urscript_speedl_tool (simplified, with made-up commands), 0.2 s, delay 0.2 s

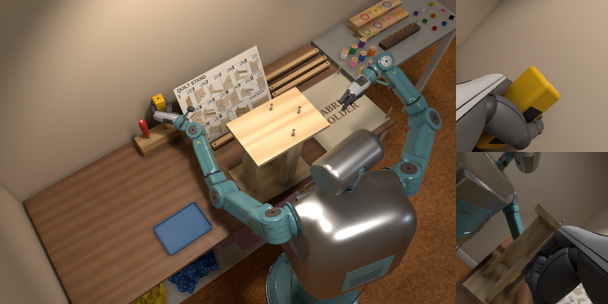R 423 1305 963, -39 87 -30, -69 -50 -53, 0, tips 21 44 80, 17 48 125, 6 44 75. L -320 1350 1057, -34 -4 94, 94 3 34, 0, tips 16 -38 120, 21 -52 122, 5 -41 119. Base. Camera 2397, -2 86 51, 100 2 0

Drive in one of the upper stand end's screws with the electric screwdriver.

right: speedl(in_tool([0.000, 0.000, 0.000, 0.00, 0.00, 0.00]), a=5)
right: rq_move(255)
right: set_thumb([0.000, 0.000, 0.000])
right: set_index([0.000, 0.000, 0.000])
right: set_middle([0.000, 0.000, 0.000])
left: speedl(in_tool([0.027, -0.001, 0.002, 0.00, 0.00, 0.00]), a=5)
left: rq_move(255)
left: set_thumb([0.000, 0.000, 0.000])
left: set_index([0.000, 0.000, 0.000])
left: set_middle([0.001, 0.007, -0.004])
set_base([0.000, 0.000, 0.00])
